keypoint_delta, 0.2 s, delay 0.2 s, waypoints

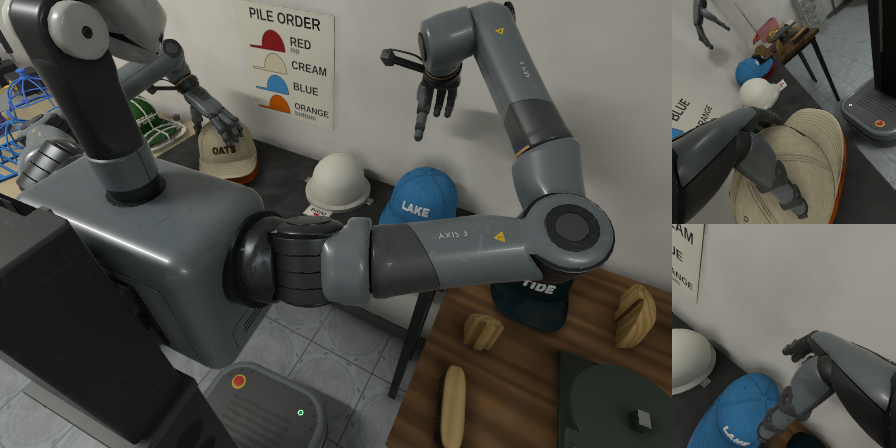R 197 370 692, 0 100 0, 41 0 91, 96, tips 17 -13 122, 29 106 124, 6 107 125, -18 107 121. L -356 549 923, 0 100 1, -90 0 44, 96, tips 14 12 122, 30 -116 117, 6 -124 113, -20 -123 109. Base. Camera 656, 1 70 71, 100 -1 0

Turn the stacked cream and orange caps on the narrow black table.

R499501502501499500501499500 L460508517503500503497500493t497487503i500500500m500506502r500508504 B500500499
